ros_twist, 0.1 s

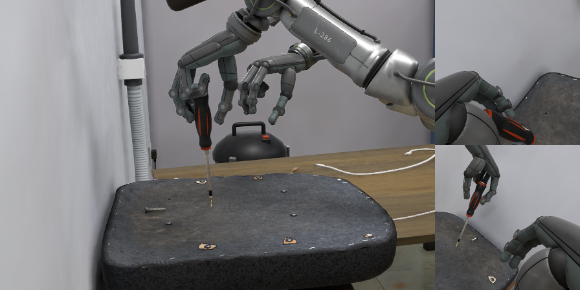R 829 -82 374, 27 41 -87, 70 54 47, 44, tips 18 24 148, 28 86 149, 8 86 149, -12 48 79, -26 47 71. L 906 177 422, 8 2 -100, -98 17 -7, 34, tips 18 -30 148, 28 -82 149, 7 -82 149, -12 -49 75, -25 -46 68. Camera 677 1450 672, 16 -96 -23, -99 -15 -4

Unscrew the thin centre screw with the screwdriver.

right_twist: {linear: {x: 0.000, y: 0.000, z: 0.000}, angular: {x: 0.00, y: 0.00, z: 0.00}}
right_gripper: {position: 0.044}
right_thumb: {thumb_x: 0.000, thumb_y: 0.000, thumb_z: 0.000}
right_index: {index_x: 0.000, index_y: 0.000, index_z: 0.000}
right_middle: {middle_x: 0.000, middle_y: 0.000, middle_z: 0.000}
right_ring: {ring_x: 0.000, ring_y: 0.000, ring_z: 0.000}
right_little: {little_x: 0.000, little_y: 0.000, little_z: 0.000}
left_twist: {linear: {x: 0.016, y: -0.017, z: 0.003}, angular: {x: 0.05, y: -0.05, z: -1.11}}
left_gripper: {position: 0.034}
left_thumb: {thumb_x: 0.000, thumb_y: 0.000, thumb_z: 0.000}
left_index: {index_x: 0.000, index_y: 0.000, index_z: 0.000}
left_middle: {middle_x: 0.000, middle_y: 0.000, middle_z: 0.000}
left_ring: {ring_x: 0.001, ring_y: 0.012, ring_z: 0.003}
left_little: {little_x: 0.000, little_y: 0.000, little_z: 0.017}
